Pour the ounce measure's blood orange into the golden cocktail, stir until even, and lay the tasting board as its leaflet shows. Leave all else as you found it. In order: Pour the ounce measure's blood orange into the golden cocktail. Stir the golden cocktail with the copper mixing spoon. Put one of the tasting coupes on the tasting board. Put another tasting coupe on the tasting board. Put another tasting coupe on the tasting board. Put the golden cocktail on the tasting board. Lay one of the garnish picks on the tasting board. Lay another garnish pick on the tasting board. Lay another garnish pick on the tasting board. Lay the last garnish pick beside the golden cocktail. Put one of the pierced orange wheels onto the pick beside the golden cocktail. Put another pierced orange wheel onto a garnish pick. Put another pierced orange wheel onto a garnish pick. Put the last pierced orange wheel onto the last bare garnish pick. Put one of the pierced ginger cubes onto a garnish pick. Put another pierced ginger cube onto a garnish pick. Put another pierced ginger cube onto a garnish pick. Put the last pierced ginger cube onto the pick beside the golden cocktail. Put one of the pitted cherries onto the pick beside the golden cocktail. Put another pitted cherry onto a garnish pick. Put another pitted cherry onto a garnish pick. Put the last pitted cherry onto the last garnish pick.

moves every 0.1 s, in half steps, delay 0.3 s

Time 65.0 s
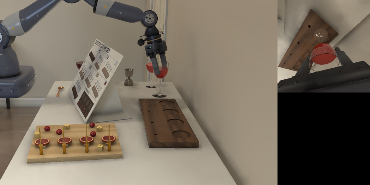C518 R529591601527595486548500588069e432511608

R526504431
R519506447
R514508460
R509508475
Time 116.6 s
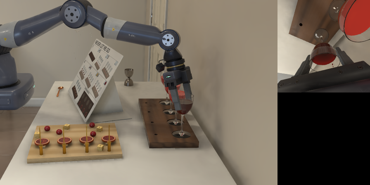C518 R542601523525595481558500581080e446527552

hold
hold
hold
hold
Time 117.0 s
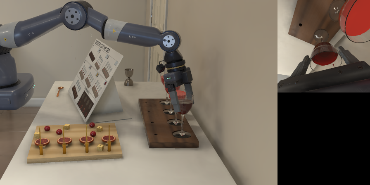C518 R542601523525595482558500582088e447528552

R498498501500500500467
hold
hold
hold
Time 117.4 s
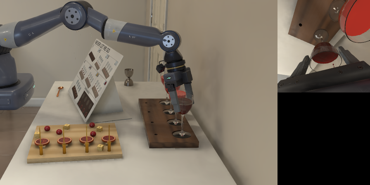C518 R542601523525595482558500582085e447528552

hold
R497498499
R496492500
R496484500
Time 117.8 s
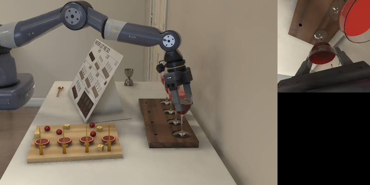C518 R542601523525595482558500582069e447528552

R496476501499500498500
R496474501
R496474501
R496480501
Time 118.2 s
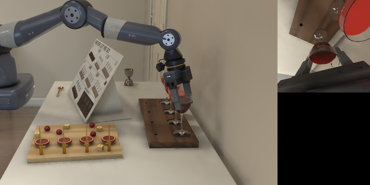C518 R542599523525595482558500582069e446526552

R498488501
hold
hold
hold
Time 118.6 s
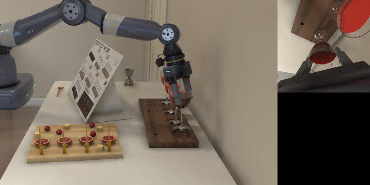C518 R541595523525595482558500582069e445524552

hold
hold
R498504501500496500500
R498512501500490500500
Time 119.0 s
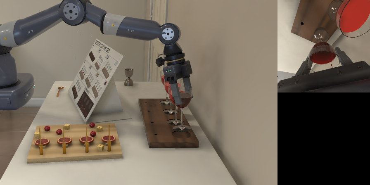C518 R541595523525595482558500582069e445524552

R498516501500488500500
R498512501500490500500
R497512499500492500500
R497510499500494500500
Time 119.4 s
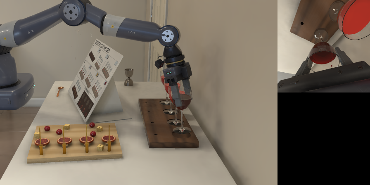C518 R542598523526595484553500585069e445525552

hold
R496500501
R496500501
R496500501501500502500
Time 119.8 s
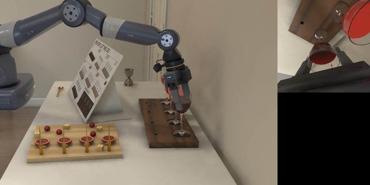C518 R542600523527595485549500587069e446526552

R498498501503500503500
R500498500503500503500
R499498498501500504500
R499500498
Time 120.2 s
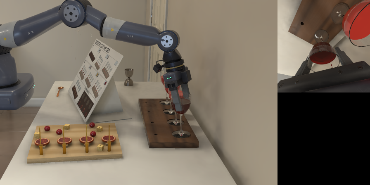C518 R541601523526596486549500587069e446527551

R501500497501500502500
R501500497501500502500
hold
hold
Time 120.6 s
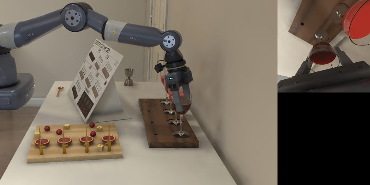C518 R542601523524596487549500587069e447531551

hold
R498500501500500500519
hold
hold
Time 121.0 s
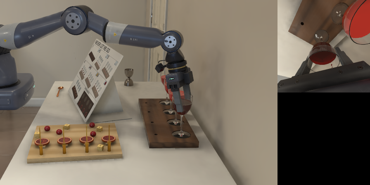C518 R542602523523596487549500587069e447532551

hold
hold
hold
hold
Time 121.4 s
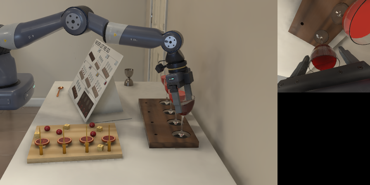C518 R542602523523597487549500587088e448532551

hold
hold
hold
hold
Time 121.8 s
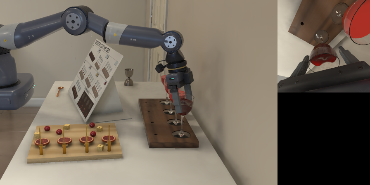C518 R542602523523597487549500587088e448532551

hold
hold
hold
hold
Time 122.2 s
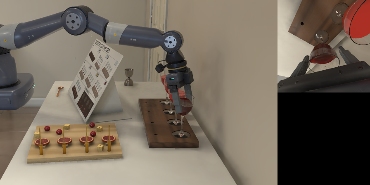C518 R542602523523597487549500587088e448532551

hold
hold
hold
hold
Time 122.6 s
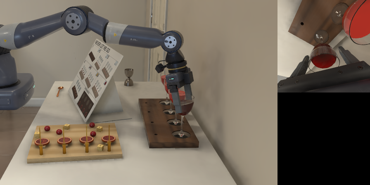C518 R542602523523597487549500587088e448532551

hold
hold
hold
hold
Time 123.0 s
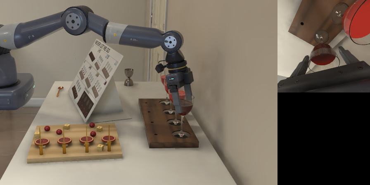C518 R542602523523597487549500587088e448532551

hold
hold
hold
hold
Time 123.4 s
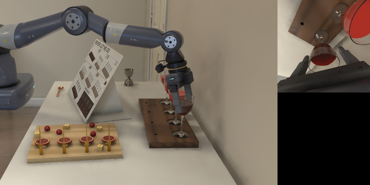C518 R542602523523597487549500587088e448532551

hold
hold
hold
R498484501
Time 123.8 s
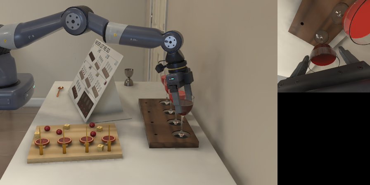C518 R542602523523597487549500587088e448532551

R498466501
R494446500501494502500
R487436499502486506500
R471436492504474509500
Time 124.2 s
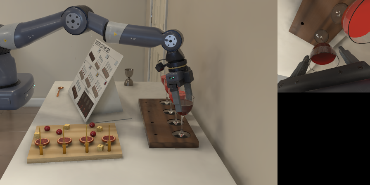C518 R542599523523597487549500587088e447531551

R457444489504460511500
R445462487506452515500
R440480485503448518500
R438494484501444519500
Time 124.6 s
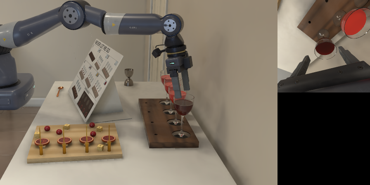C518 R537586522519598494531500595088e444525549

R437500482499444520500
R437506482497444519500
R440512483496446517500
R440516479494446517500
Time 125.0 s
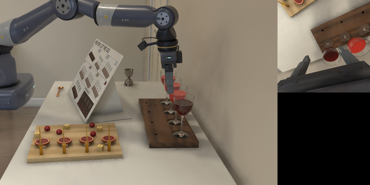C518 R524584518506600500491500600088e441518545

R442516478492446518500
R442518480490446517500
R444520479489444515500
R447522480486446514500
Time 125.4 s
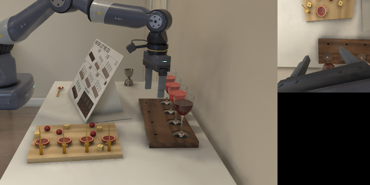C518 R511587514494600497452500588088e437512544

R446524478485446512500
R449524479485446510500
R451526479484444508500
R453528480481444507500
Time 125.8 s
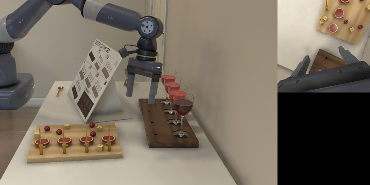C518 R500592510487598483420500561088e433505546

R455528479481446506500
R455528479482446503500
R458530480481446501500
R463530482483450500500
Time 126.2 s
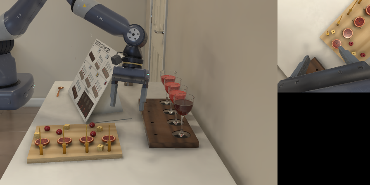C518 R490599505492594466403500523088e428498548

R468530485485456500500
R471530488488466498500
R475530491492476497500
R480526493495486498500
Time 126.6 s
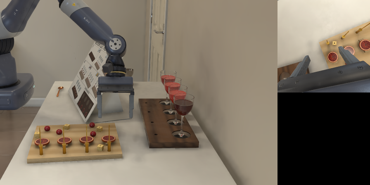C518 R482605501506589455401499485088e423493549

R488522496497492499500
R496512500
R496504501
hold
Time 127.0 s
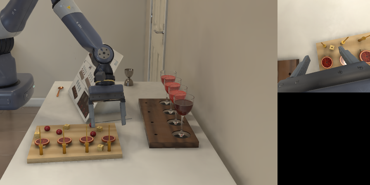C518 R478611500514587452404500472088e423493547

hold
R500506489500500500460
R503514480500500500460
R503522471500502500460
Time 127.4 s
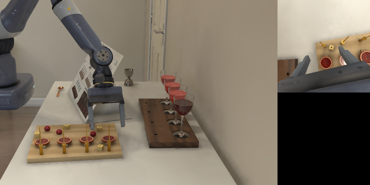C518 R478612500514587452404500472088e423493547

R504526466500502500460
R503522471500500500460
R503514480499500498460
R501506491
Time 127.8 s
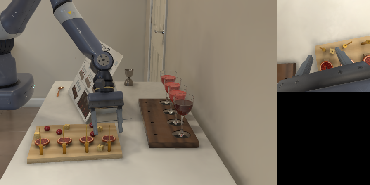C518 R479617494513587452404500473060e426498543

hold
hold
hold
R498498501500500500480
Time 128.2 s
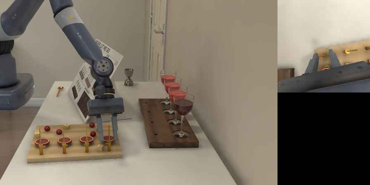C518 R479619491514587452404500473024e427500541

hold
hold
hold
hold
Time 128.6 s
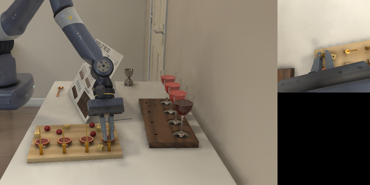C518 R479619491514587452404500473003e427500541

R498496501
R498486501
R498472501
R500450504
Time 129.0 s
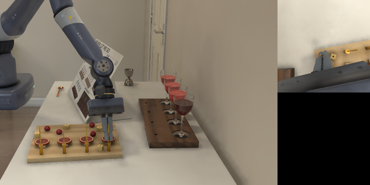C518 R479619491514587452404500473002e426500541

R503428512500498500500
R507410528
R512402547500498500500
R518404566500496500500
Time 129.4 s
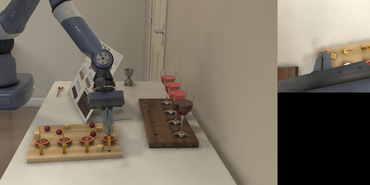C518 R480609493514587452404500472002e422493544

R522414577501496502500
R526426588501494502500
R529436596500494500500
R530446602500494500500
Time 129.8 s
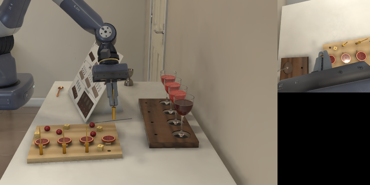C518 R484589506515587452405500470002e414483554

R531454604500494500500
R532462608502494499500
R531470610502496499500
R532478612500494500500
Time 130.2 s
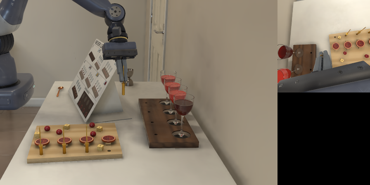C518 R491576527517586453406500465002e411479565

R533486612500494500500
R533494612500494500500
R532504614502494499500
R532514612502494499500
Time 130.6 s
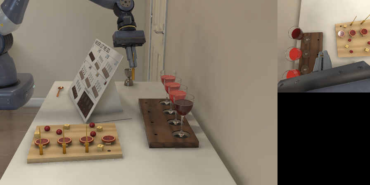C518 R498571552519587454408500462002e413481575

R531522610500494500500
R532536608500494500500
R529548600502494499500
R526564593502494499500
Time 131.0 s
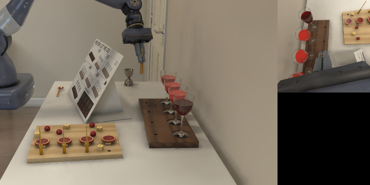C518 R506574576521587454409500458002e420487586

R522576584500494500500
R519588564500494500500
R513596549502494499500
R507588529
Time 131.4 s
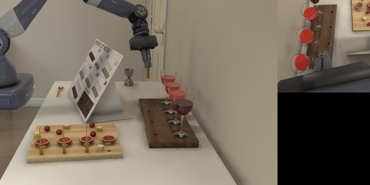C518 R513587597522587455411499454002e429499597

R503572514
R500550504
R498530501
R497512497
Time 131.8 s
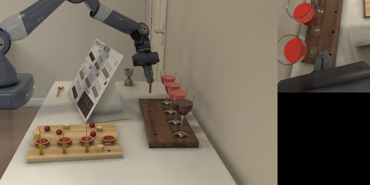C518 R515607605524587456412500452002e435511602

R499502496
hold
hold
hold
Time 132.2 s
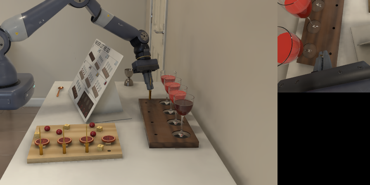C518 R515611605524587456412500452002e436513603

hold
hold
R499498496
hold
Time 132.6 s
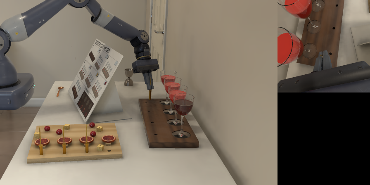C518 R515611605524587456412500452002e436513603

hold
hold
R486502493
R476504488
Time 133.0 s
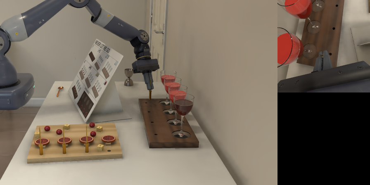C518 R515611604524587456412500452002e436513603

R477504490
R484504493
R492506497
R497508497
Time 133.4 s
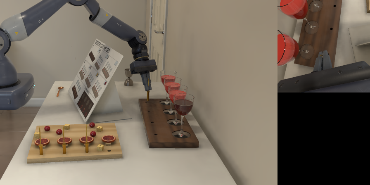C518 R512612603524587456412500452002e435511602

R497512497
R497512499
R499508498
hold
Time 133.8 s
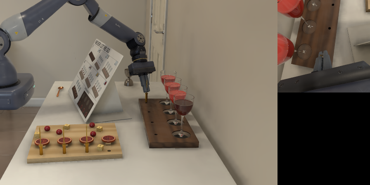C518 R511614603524587456412500452002e435511602

hold
hold
R497506499
R497514499
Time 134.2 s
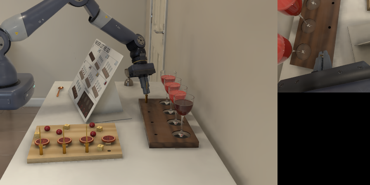C518 R511615603524587457412500452002e436512603

R497518499
R497514499
R497506499
hold
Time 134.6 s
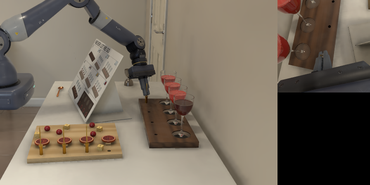C518 R511618603524587456412500452002e437514603

hold
R497502497500500500518
R499500496
R503488492
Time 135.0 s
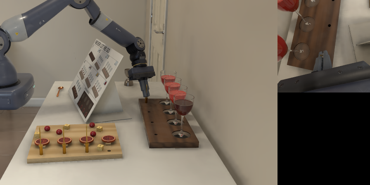C518 R511619603524587456412500452002e437514603

R509470486
R516446470502506499500
R521426455504512499500
R517414440508522499500
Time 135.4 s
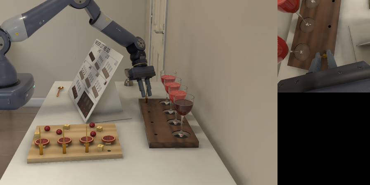C518 R512617601524587456412500452020e437513602

R509410430510530498500
R500410425511540496500
R491418424514548497500
R485428424516552496500
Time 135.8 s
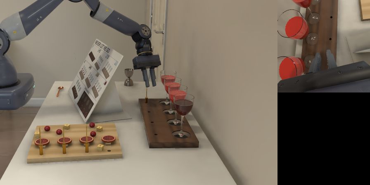C518 R516599589518589457406503466020e435505593

R483438429513554495500
R480444433511554496500
R477446432514554497500
R473450431514554497500
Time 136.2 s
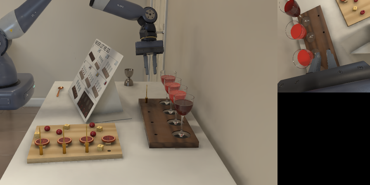C518 R513583574507592462400509504020e432498583

R471450432511556496500
R469454433509556496500
R466458432509554496500
R464460430509554496500
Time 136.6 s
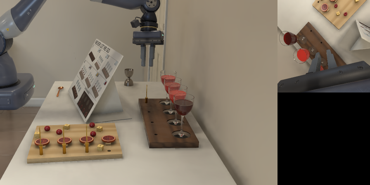C518 R507572559496596471411510545020e429494574

R462462431509556496500
R461464429509556496500
R459466430508556499500
R458470433508554499500
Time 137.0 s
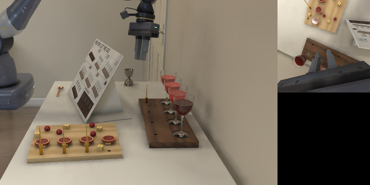C518 R500564545489598481437508578020e424490565

R458472433507554497500
R456474432507556497500
R454478432508556499500
R452480433508556499500
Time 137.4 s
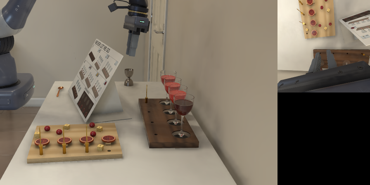C518 R491557530485599493475503597020e419487556

R452482433508556499500
R450486434507554502500
R448490434507554502500
R448494434509556501500
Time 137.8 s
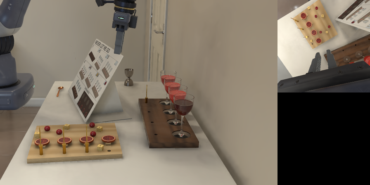C518 R481553515486599505517497598020e413485548

R447498437509556501500
R445504438507554502500
R443508439507554502500
R444512440509556501500
